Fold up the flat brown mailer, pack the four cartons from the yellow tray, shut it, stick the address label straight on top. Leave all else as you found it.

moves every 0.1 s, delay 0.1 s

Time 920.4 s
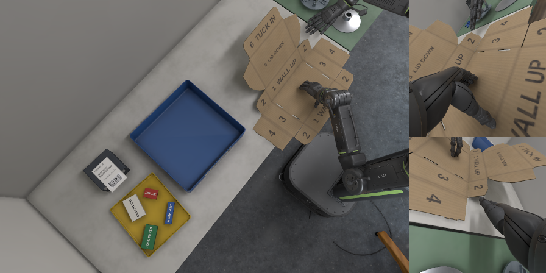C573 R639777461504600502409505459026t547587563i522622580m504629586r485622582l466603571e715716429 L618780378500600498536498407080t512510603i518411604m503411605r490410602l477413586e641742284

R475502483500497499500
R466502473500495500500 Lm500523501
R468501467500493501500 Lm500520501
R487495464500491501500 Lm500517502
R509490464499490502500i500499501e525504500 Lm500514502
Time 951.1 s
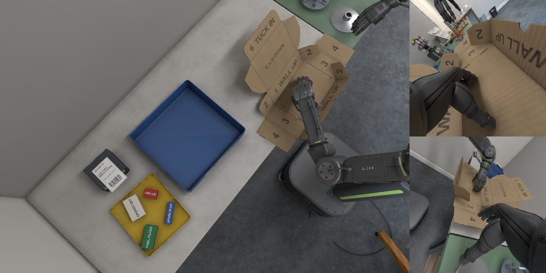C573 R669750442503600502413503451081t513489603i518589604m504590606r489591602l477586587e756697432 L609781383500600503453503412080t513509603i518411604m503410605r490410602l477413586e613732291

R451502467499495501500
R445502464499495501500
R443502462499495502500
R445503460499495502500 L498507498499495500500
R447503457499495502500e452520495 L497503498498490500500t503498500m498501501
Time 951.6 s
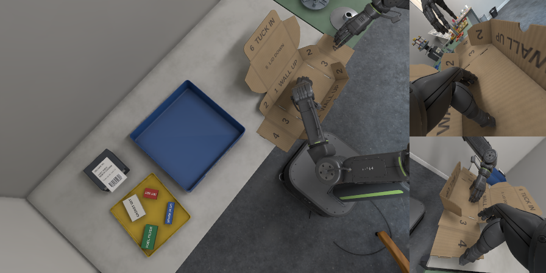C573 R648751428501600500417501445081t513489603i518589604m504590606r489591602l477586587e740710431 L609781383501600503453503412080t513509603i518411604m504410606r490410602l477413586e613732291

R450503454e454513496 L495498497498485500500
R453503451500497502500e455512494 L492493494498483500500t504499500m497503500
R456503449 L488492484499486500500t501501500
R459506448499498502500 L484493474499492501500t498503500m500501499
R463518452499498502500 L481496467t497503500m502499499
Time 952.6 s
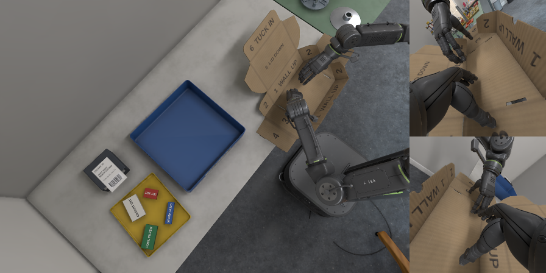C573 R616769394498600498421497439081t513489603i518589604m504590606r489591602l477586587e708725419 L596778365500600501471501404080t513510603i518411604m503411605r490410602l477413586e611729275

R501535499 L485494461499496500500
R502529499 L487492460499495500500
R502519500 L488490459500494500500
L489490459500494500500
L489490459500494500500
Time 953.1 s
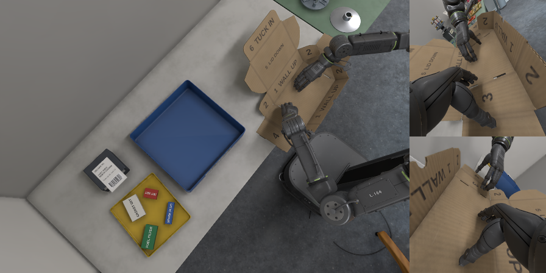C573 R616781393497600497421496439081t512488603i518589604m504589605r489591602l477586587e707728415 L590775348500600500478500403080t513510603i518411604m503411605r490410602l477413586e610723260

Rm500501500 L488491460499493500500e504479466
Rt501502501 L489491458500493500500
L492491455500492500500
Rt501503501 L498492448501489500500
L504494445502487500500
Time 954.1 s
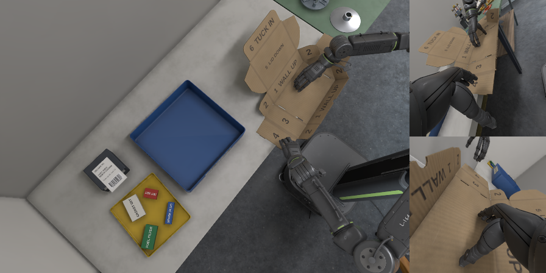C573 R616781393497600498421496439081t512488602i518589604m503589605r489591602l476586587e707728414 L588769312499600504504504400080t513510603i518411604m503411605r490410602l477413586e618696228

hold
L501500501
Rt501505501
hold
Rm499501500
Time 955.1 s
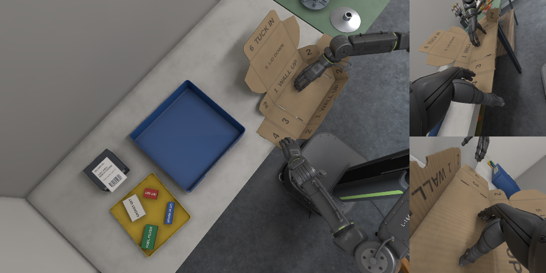C573 R616781393497600498421496439081t512488603i518589604m503590605r489591602l476587586e707728414 L588769311499600504504504400073t552482601i520396597m503395602r488403600l476412586e618696228

Lt486443467m500486490r498483488l492485486
Li501494493m500492492l495492491
Rm500501501 Lt487489494m500495495r499494494
Rt502507501 Lt494497499
Rt502506501 L507501498500499500500
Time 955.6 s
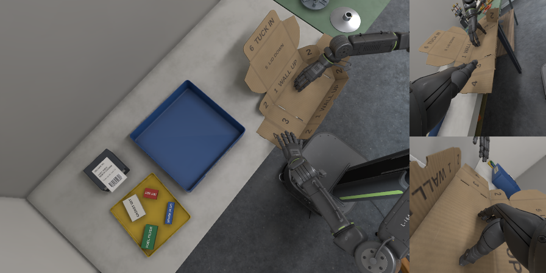C573 R616781394497600498421496439081t513489603i518589604m503590605r489591602l476587586e707728414 L588769311499600504504504400025t548413563i522380582m503371586r486380584l467399574e618696228

Rt501505501 L519503494500498500500
Rm499500501 L534506488500497499500
L548508483500495499500
L557509480500494500500
Rm499500500 L561509479500493500500
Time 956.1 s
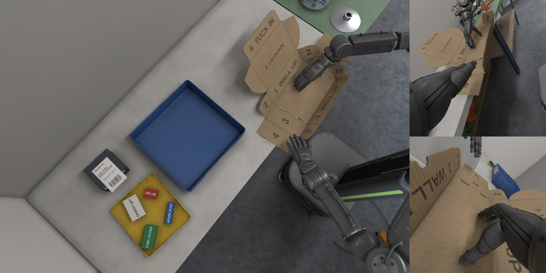C573 R616781394497600498421496439081t513489602i518589604m504590606r489591602l476587586e707728415 L600772307500600504508504400025t546413563i522380581m503371585r485379582l467399574e625695224

Rt501505501 L558511489498494500500
L552515507495495499500e565533506
Rm499499500 L532512525493496499500
L506502535492497499500
L485491538492498499500
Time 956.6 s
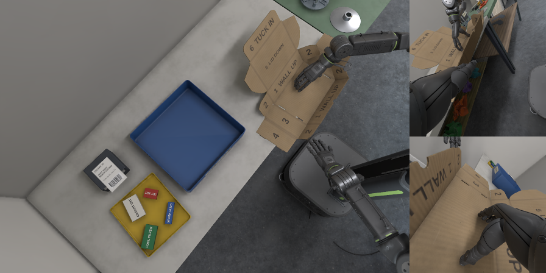C573 R616781394497600498421497439081t512489602i518589604m503591605r489591602l476587586e707728415 L621776308500600499516499401025t547413563i522380581m503371585r485379582l467398574e652704222

Rm500498501 L477485539492499498500
Rt502505501 L479484541494501498500
R501507500t502505501m500498501 L485485543497505499500
L493489543499510500500m501499498
Rt502505501 L501493541500516500500m501498498
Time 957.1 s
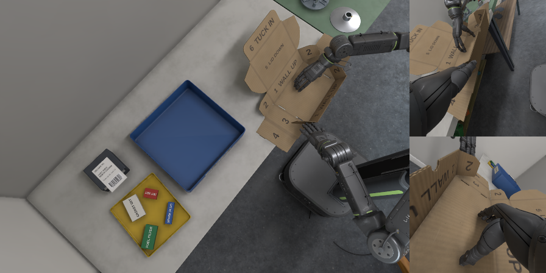C573 R616781394497600498421497439081t512489602i518589604m503590605r489591602l476587586e707728415 L613771324501599489515489402023t546413563i521381583m503373588r485379582l467398573e643721236

L510499535500519500500i503498498m501499499
L516502525499518500500i503497497
Rt502505501m500498501 L515503515499513500500i504498498l500500499
hold
L497500501500504500500i504498498
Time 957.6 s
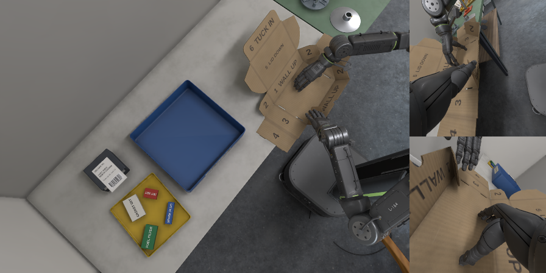C573 R616781394497600498421497439081t513489602i518589604m504590605r489591602l476587586e707728415 L617771336498599488492488401024t546413563i522380582m504371586r485379582l467399574e633727247

L483499498501503500500i503498498l500500499e490496500
L467497491502503499500i502498498e483489495
Rm499497501 L454497483503503499500e479482488
L446497476503502499500l499497496e477477484
L442498474503501500500i498500500e477477487
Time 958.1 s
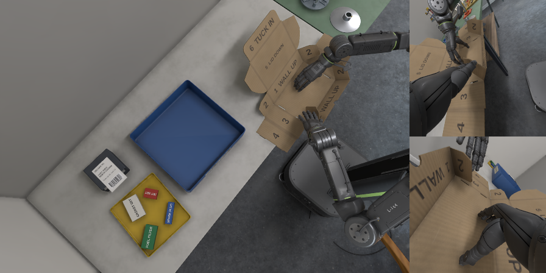C573 R616781394497600498421497439081t513489602i518589604m504590605r489591602l476587586e707728415 L607770332499600490487490401026t546413563i525378579m504371586r485379582l467401576e628724245

L439499479503501500500i498500500e477482495
L437500487e475490506
L435501495i499501501
L436502498501500500500i500502502
L441501500
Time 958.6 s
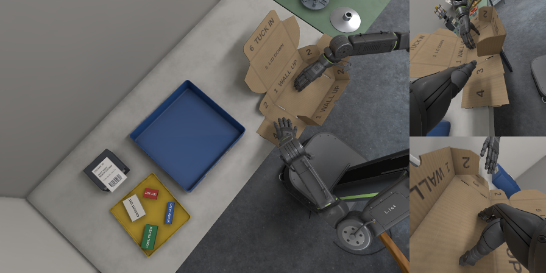C573 R616781394497600498421496439081t513488602i518589604m503590605r489591602l476587586e707728415 L580770325499600494486494401026t546413563i523378580m504371586r485379582l467399575e618718245

L450501500501501501500l500498497
Rt501505501 L465500500
Rm499497502 L481500500
L493500500
hold
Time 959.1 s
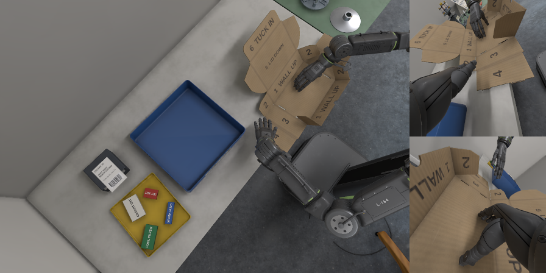C573 R616781394497600498421496439081t513488602i518589604m504590605r489591602l476587586e707728415 L563770325499600495485495401025t546413563i523380581m504371586r485379582l467399574e609718253

hold
hold
hold
Rm499497500 L500500501
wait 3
L501500501
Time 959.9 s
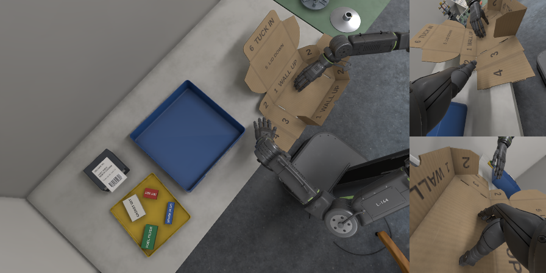C573 R616781394497600498421496439081t513488602i518589604m504590605r489591602l476587586e707728415 L563771325499600495485495401025t546413563i523380581m504371586r485379582l467398574e609718253

Rm499496501
hold
hold
hold
Rt500505501
Rm498496502 Ll499500500
hold
Ll500500499
hold
Rm499496501
Ll500498497
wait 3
Rt501505501
Ll499498497
L498501503
L490504511498499500500
L480509520497499500500
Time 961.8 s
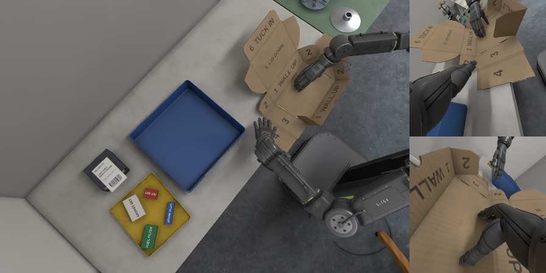C573 R616781393497600498421496439081t512488602i518589604m503590605r489591602l476587586e707728415 L563771325499600495485495401025t546413563i523380581m504371586r485379582l467399574e609718254

L469514531495498501500
Rm500496501 L467517540495498501500
L477517548498499501500
L494514549501501500500
L515507538505504500500
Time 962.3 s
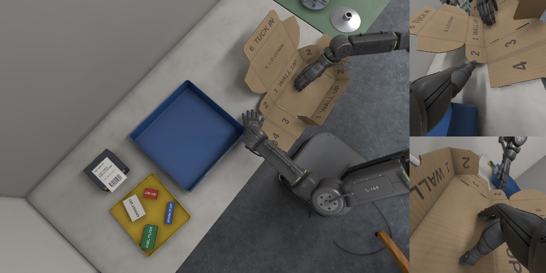C573 R616781394497600498421496439081t513488602i518589604m504590605r489591602l476587586e707728415 L552777338499599489488489401025t546413563i523380581m504371586r485379582l467399574e602721272

L530499522506507500500
L538492504506509500500
L541487493504510500500
Rm499496501 L543486492503509499500
L543486497503507499500
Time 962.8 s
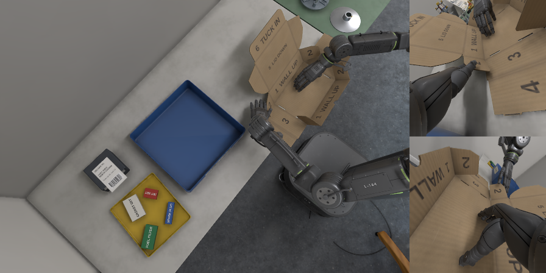C573 R616781394497600498421496439081t513488602i518589604m504590605r489591602l476587586e707728415 L562776347499600497479496402025t546413563i521380581m504371586r485379582l467398574e605724273

L541489507t499499500
L537492516502502499500t499499500
Rt500506501m499497501 L529496525t498499500
L521501530501503499500m503498498l500501500
L509506530500504499500t501500500m503497497
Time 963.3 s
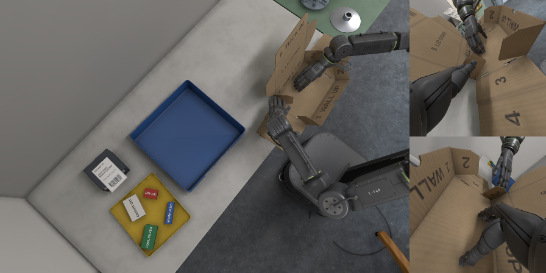C573 R616781393497600498421496439081t512488602i518589604m503590605r489591602l476587586e707728415 L578772350499600500473500404023t547413563i523380582m502374589r485379582l467398573e610726267

L501509526500505500500m502498497
L496511521500505500500m501498497l499497496
L495510517500504500500
Rt500505501 L496507510t499500500m500499499
Rm499496501 L498501502m499501501
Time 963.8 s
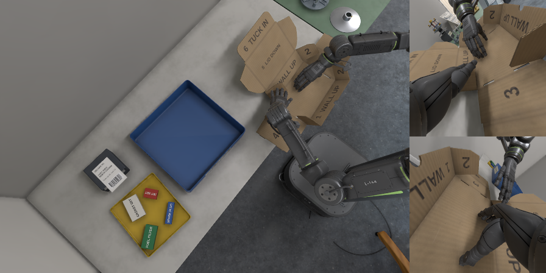C573 R616781394497600498421496439081t513489602i518589604m503590605r489591602l476587586e707728415 L580775360500600500468500405025t548413563i523380582m505370584r485379582l467399575e609728277

L500492488l500498497
Rm499496502 L501483474500501500500e495489471
L499474459500504500500m500501501e488477457
L498466459500508500500e480466455
Rm499495501 L499456478501511499500m500500501e473463473
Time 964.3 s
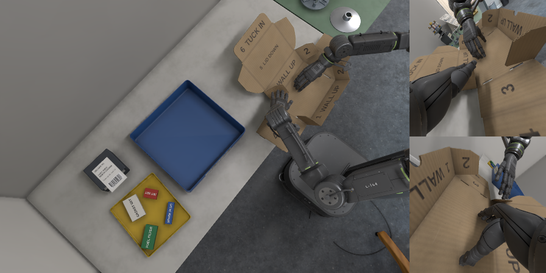C573 R616781394497600498421496439081t513489602i518589604m503590605r489591602l476587586e707728415 L579771354499600500466500406025t547413563i523380582m504371585r485378582l467399574e607725271

L501450503502513498500m500499500e468464494
L503453518502511498500e469469509
L503463521502509498500e474474512
L502478514m500499498
hold
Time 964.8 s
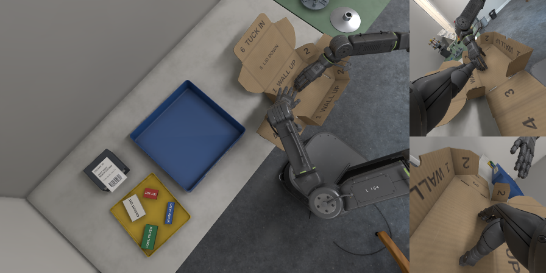C573 R616781394497600498421496439081t513488602i518589604m503590605r489591602l476587586e707728414 L579753353501600503451503413025t547413563i523380582m504371586r485378582l467399574e595711266

hold
Lm500499498
Lm500499499
Lm500498498
hold
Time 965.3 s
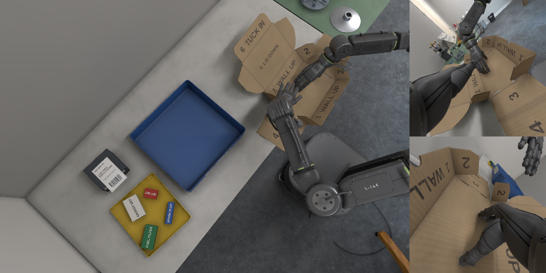C573 R616781394497600498421496439081t513488602i518589604m503590605r489591602l476587586e707728415 L580751355502600503450504414024t547413563i523380582m504372587r485378582l467398574e594709267

Lm500498498l500500499
Lt505503501i499502502m500500499
Lt517520512i498509509m500507506r500503503
Lt516545528i496521518m500520514r502510509l502501501
Lt493566537i496527519m500531515r503517514l505505505
Lt455576529i497520512m500530510r503520513l507509508
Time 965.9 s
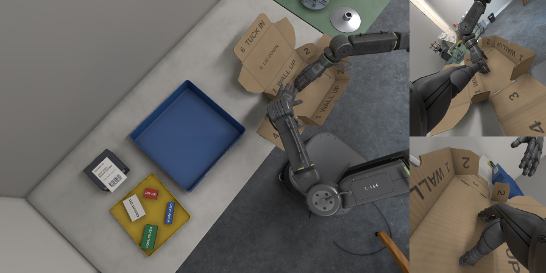C573 R616781394497600498421496439081t513488602i518589604m503590605r489591602l476587586e707728414 L580751355502600503450504414035t563432575i521389591m504380595r486383586l468401576e594709267

Lt452554515i499512506r502519511l507509507
Lt470527502m499508501r501513506
Lt489513498i500502501r501508503l502503502
Lt494506498
hold
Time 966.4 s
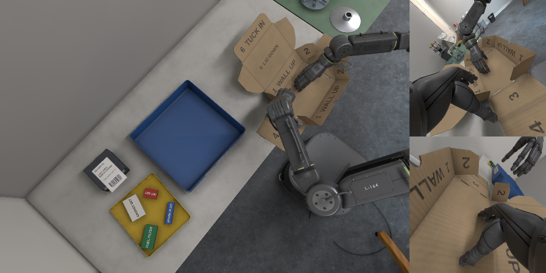C573 R616781394497600498421496439081t513488602i518589604m503590605r489591602l476587586e707728414 L580751355502600503450504414080t518507604i518411604m503410605r489408602l476412585e594709267

hold
hold
hold
hold
hold
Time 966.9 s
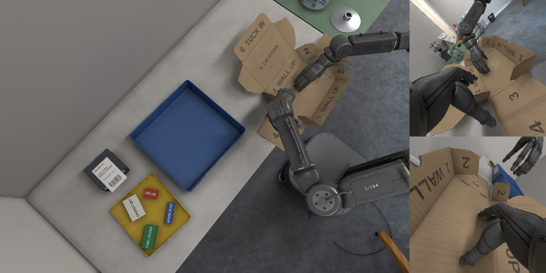C573 R616781394497600498421496439081t513488602i518589604m503590605r489591602l476587586e707728414 L580751355502600503450504414080t513510603i518411604m503411605r490409602l477412585e594709267

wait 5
Rm500495501
hold
hold
hold
L499500506499502499500t500492501i500503501m500504500r500504500l500502502
L497501511498503497500t500487501i500509501m500510500r500510500l500507504e493499518
L496502516497505495500t500485501i500512501m500513501r500513500l500509505e491497525
L495502518497505495500t500488500i500512500m500513500r500512500l500510504e490496526
L495502518497505495500t500495500i500511500m500512500r500513500l500511503e491496527
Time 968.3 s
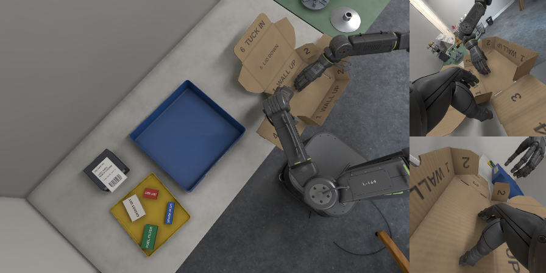C573 R616781394497600498421496439081t513488602i518589604m504590605r489591602l476587586e707728414 L579751358506600501446504416061t513496605i518422606m503422605r490421602l476420590e592709271

L496502518498505495500t500494500i500504500m500505500r500505500l500509501e492496527
L496504517497505495500i500504500m500504500r500505500e492494528
Rm499495501 L496507517497505496500t500496500i500501500m500501500e493493528
L497513514497504496500t500488499i500506500m500503500e494493526
L497518512498503497500t500499500i500501500m500501500e496494523
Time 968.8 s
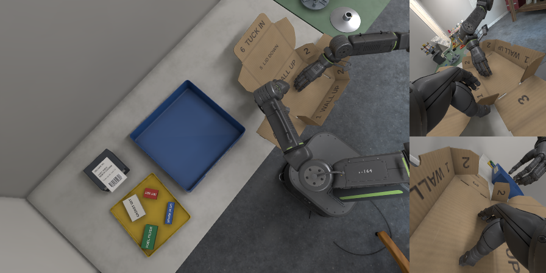C573 R616781394497600498421496439081t513488602i518589604m504590605r489591602l476587586e707728415 L577753365513599496440504420045t513488605i518430606m503431605r490431602l477431591e588707283

Rm499495502 L498522509498503498500t500503500i500501500e497495519
L499523507e498497518
L499524506498502500500e499498517
L499523505e500500517
L499517503499501500500e501502512
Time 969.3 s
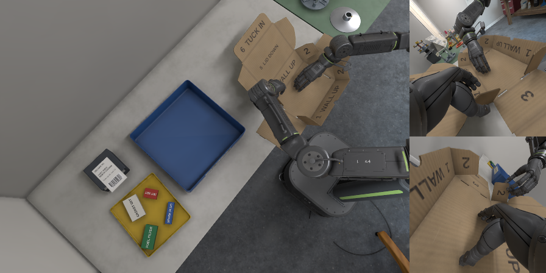C573 R616781394497600498421496439081t513488602i518589604m503590605r489591602l476587586e707728414 L576763369515599493438504422044t513489604i518432606m503432605r490432602l476430591e587705292

Rm499495501
hold
hold
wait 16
L501500502499499500500t500499500i500501500m500501500r500501500l500503500
Rm499494501 L502499503499497500500t500495500i500505500m500505500r500505500l500506500
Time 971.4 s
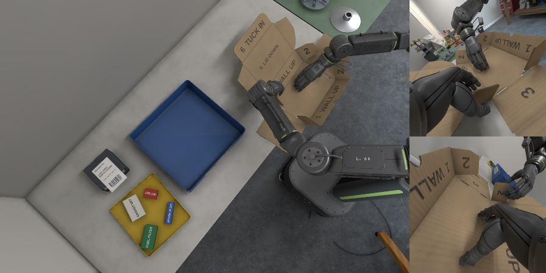C573 R616781394497600498421496439081t513488602i518589604m503590605r489591602l476587586e707728415 L576766369515598492437504422044t513489604i518432606m503432605r490432602l476431591e587705295

L503499504499496501500i500505500l500506500
L504499504499496501500t500495500i500505500m500505500r500505500l500506500
Rt499505501 L504500504499496501500t500496500i500506500m500505500r500505500l500506500
L503500504500496500500t500496500i500506500m500505500r500505500l501506500
L503500504500496500500t500496500i500506500m500505500r500505500l501506500
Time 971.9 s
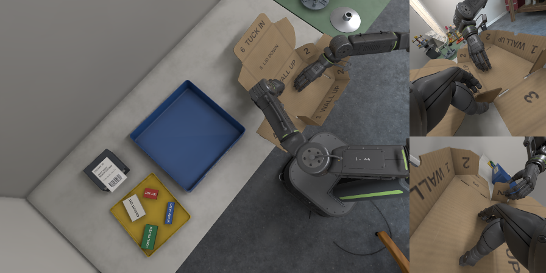C573 R616781393497600498421496439081t513488602i518589604m503590605r489591602l476587586e707728415 L577766371515599491441502419030t513483605i518440606m503440605r490439602l476440591e587705294

L503499504500496500500t500496500i500506500m500505500r500505500l500505500
L503499504499496501500t500496500i500506500m500505500r500505500l500504500
Rm500495501 L503500504499496501500t499495500i500506500m500505500r500505500l500504500
L503500504499496501500t499495500i500507500m500505500r500505500l500505500
L503500504500496500500t500495500i500507500m500505500r500505500l500504500
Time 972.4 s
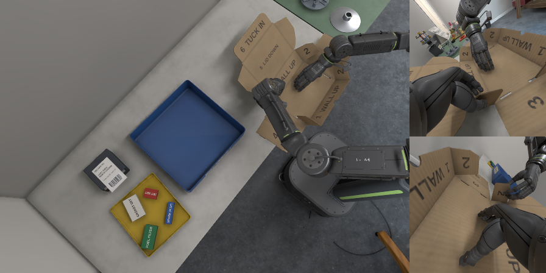C573 R616781393497600498421496439081t512488602i518589604m503590605r489591602l476587586e707728415 L578765372515599491446501416015t513477605i518449606m503447605r490447602l477448591e587706293

L503500504500496500500t500495500i500507500m500505500r500505500l500505500
L503501504499496500500t500494500i500506499m500505500r500505500l500505500
Lt500494500m500506500r500505500l500505500
Lt500494500m500505500r500505500
L501500501t501490496i499506497m500502498r500507500l500505500
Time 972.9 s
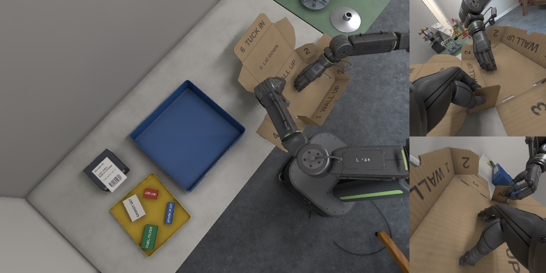C573 R616781393497600498421496439081t512488602i518589604m503590605r489591602l476587586e707728415 L579766374515598491451500413001t513470605i518457606m503456606r490455602l476456592e587706293

Rt500505501 Lt502480491i498513495m501503497
L505501498t503472485i498517492m501506496r501505498
L509502494r501506497l501501500
L513504491501500501500i500519491m500506497
L513507490
